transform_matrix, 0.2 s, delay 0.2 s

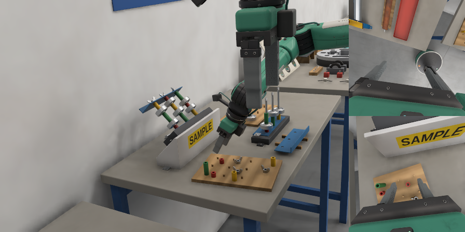R 678 5 80, 47 -5 -88, -12 -99 0, 59. L 392 580 453, 0 0 -100, 0 -100 0, 110. Base. Camera 264 1134 611, 43 -84 -32, -90 -43 -10
right matrix: 0.877 -0.118 0.466 0.678 -0.105 -0.993 -0.054 0.005 0.469 -0.002 -0.883 0.080; gripper: 0.059
left matrix: 1.000 0.000 -0.002 0.392 0.000 -1.000 -0.001 0.580 -0.002 0.001 -1.000 0.453; gripper: 0.110
base: 0.000 0.000 0.000

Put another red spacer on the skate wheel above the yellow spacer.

right matrix: 0.877 -0.118 0.466 0.680 -0.104 -0.993 -0.054 0.005 0.469 -0.001 -0.883 0.041; gripper: 0.023
left matrix: 1.000 0.000 -0.001 0.392 0.000 -1.000 0.000 0.580 -0.001 0.000 -1.000 0.453
